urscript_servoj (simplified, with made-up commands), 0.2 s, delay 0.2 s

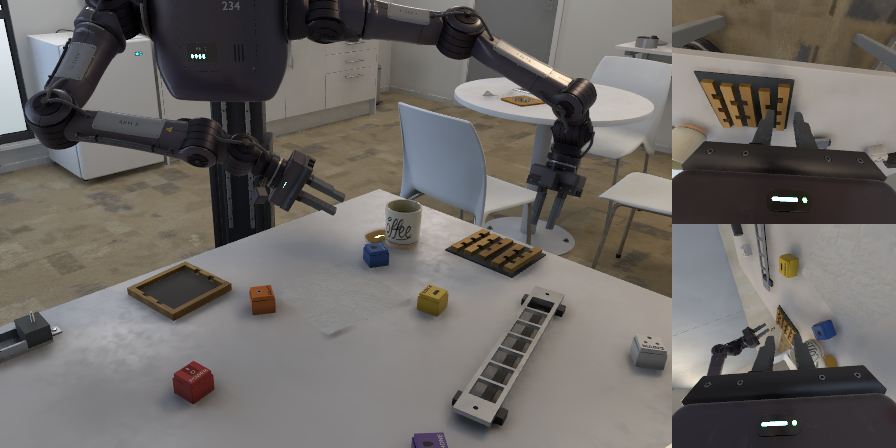R joints 54 16 -92 101 -20 -13 -24, 334 252 173, 2 88 -47, -20 -46 -87, 26. L joints -49 83 17 43 -64 39 -2, 226 719 87, 25 -24 -94, 72 70 1, 28. Torso joints 755. Base. Camera 1435 242 640, -91 1 -42, 1 100 1
right: servoj([0.9400, 0.2707, -1.5991, 1.7548, -0.3530, -0.2195, -0.4149])
right: rq_move(195)
left: servoj([-0.8609, 1.4441, 0.3046, 0.7571, -1.1087, 0.6885, -0.0369])
left: rq_move(191)
set_torso([0.755])
set_base([0.000, 0.000, 0.0000])

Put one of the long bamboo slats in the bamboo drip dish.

right: servoj([0.9504, 0.2729, -1.5924, 1.7708, -0.3641, -0.2278, -0.3990])
left: servoj([-0.8600, 1.4334, 0.3642, 0.7469, -1.1700, 0.6479, -0.0794])
set_torso([0.734])
set_base([0.000, 0.000, 0.0001])
